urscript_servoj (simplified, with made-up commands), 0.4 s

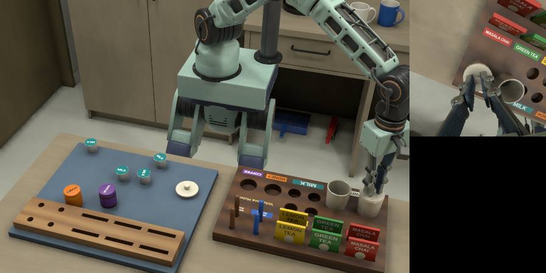R joints -44 45 16 76 -13 60 23, 383 485 108, 1 1 -100, 64 -77 -1, 14. Torso joints 338. Base. Camera 1372 365 965, -76 -23 -61, -29 96 0
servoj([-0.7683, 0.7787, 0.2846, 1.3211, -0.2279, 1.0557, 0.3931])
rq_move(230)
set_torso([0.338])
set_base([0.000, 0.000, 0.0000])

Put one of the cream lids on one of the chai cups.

rq_move(198)
